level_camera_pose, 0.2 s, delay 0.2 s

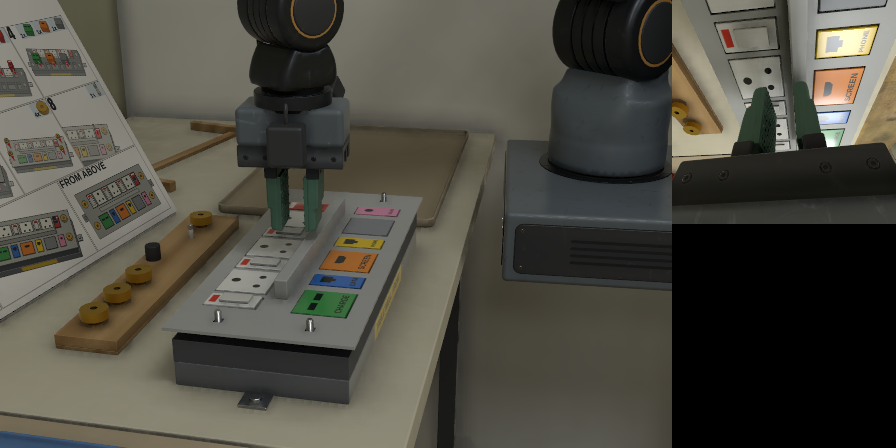R -40 286 798, 0 100 0, 99 0 -13, 20. Base. Camera 381, 0 35 94, 100 1 0
R490572450500600500599500487020 B500500500

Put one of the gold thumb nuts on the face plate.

R475571448501600500579499561038
